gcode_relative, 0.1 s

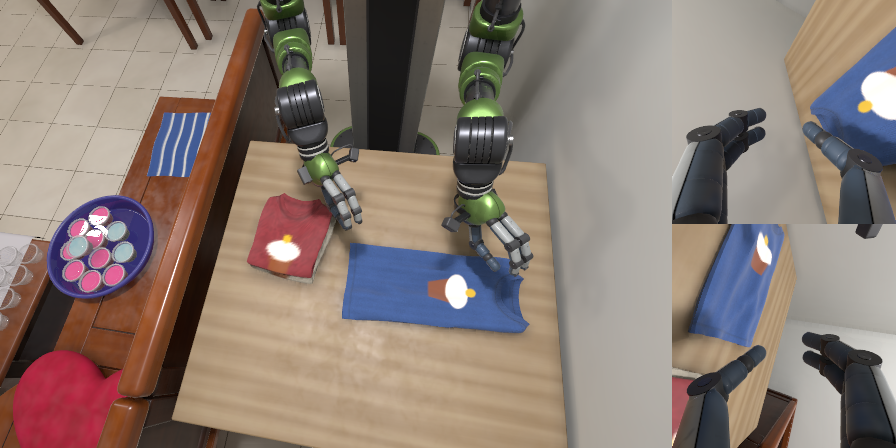R 498 -6 917, 73 58 -35, 18 33 93, 40, tips 0 -29 146, 12 28 147, -12 28 147. L 534 293 916, 72 56 -42, -22 -39 -89, 40, tips 0 30 146, 12 -28 147, -12 -28 147. Camera 754 80 1559, -35 -15 -92, -20 98 -9

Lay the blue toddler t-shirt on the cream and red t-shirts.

T1 G91 G1 X1.5 Y-1.4 Z1.3 A3.3 B2.6 C-4.3 S39.5
T2 G91 G1 X4.1 Y-3.8 Z0.2 A2.5 B2.2 C-4.6 S40.0
